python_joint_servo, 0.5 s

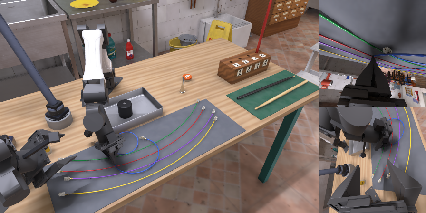R joints -27 -25 138 86 39 97, 234 -210 158, 16 78 -60, 77 -48 -42, 75. L joints 62 32 91 26 107 28, 317 -118 16, 49 -30 -82, 50 87 -2, 0. Camera 651 -559 695, -27 73 -63, 94 35 0
right.servo_j([-0.468, -0.431, 2.408, 1.500, 0.689, 1.698])
right.gripper.move(0.075)
left.servo_j([1.080, 0.553, 1.594, 0.447, 1.861, 0.481])
left.gripper.move(0.000)

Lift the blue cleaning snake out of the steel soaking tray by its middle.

left.servo_j([1.081, 0.558, 1.594, 0.428, 1.862, 0.484])
left.gripper.move(0.015)
